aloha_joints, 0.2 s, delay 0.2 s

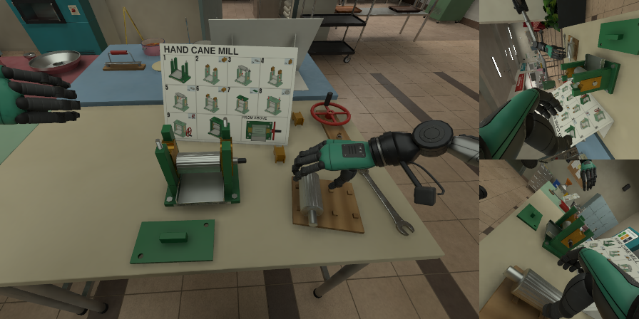R joints 57 81 -65 116 121 -42 -69, 432 -203 895, 19 21 -96, 19 95 24, 76, tips 15 1 125, 21 92 126, 4 92 126, -12 94 121, -28 95 107. L joints 22 38 26 119 91 -94 -96, 469 303 1082, 80 -16 -57, 19 98 0, 47, tips 15 -16 125, 21 -78 125, 4 -78 125, -12 -78 122, -28 -80 109. Torso joints 244. Base. Head -3 40. Camera 138 -4 1295, 68 -4 -73, -5 -100 1
[0.389, 0.661, 0.462, 2.080, 1.585, -1.634, -1.677, 0.49, 0.015, -0.016, 0.125, 0.021, -0.078, 0.125, 0.004, -0.078, 0.125, -0.012, -0.078, 0.122, -0.028, -0.080, 0.109, 1.000, 1.416, -1.142, 2.027, 2.112, -0.729, -1.207, 0.80, 0.015, 0.001, 0.125, 0.021, 0.092, 0.126, 0.004, 0.092, 0.126, -0.012, 0.094, 0.121, -0.028, 0.095, 0.107, 0.244, 0.000, 0.000, 0.000, -0.050, 0.700]

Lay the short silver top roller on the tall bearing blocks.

[0.388, 0.661, 0.462, 2.080, 1.585, -1.634, -1.677, 0.49, 0.015, -0.016, 0.125, 0.021, -0.078, 0.125, 0.004, -0.078, 0.125, -0.012, -0.078, 0.122, -0.027, -0.080, 0.109, 0.914, 1.379, -1.177, 1.980, 2.107, -0.647, -1.295, 0.66, 0.015, 0.013, 0.125, 0.021, 0.085, 0.126, 0.004, 0.086, 0.126, -0.012, 0.088, 0.121, -0.028, 0.091, 0.109, 0.244, 0.000, 0.000, 0.000, -0.050, 0.700]
